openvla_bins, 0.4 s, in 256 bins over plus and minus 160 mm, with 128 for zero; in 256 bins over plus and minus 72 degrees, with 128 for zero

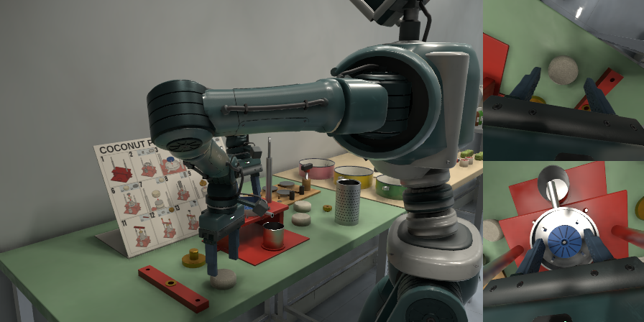R 17 111 1158, 17 98 6, -71 17 -69, 67. L -39 219 926, 1 97 24, -50 21 -84, 75. Base. Camera 485, 0 -97 -24

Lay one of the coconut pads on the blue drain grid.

170 95 92 131 124 130 155 128 128 128 128 128 128 173 128 128 128
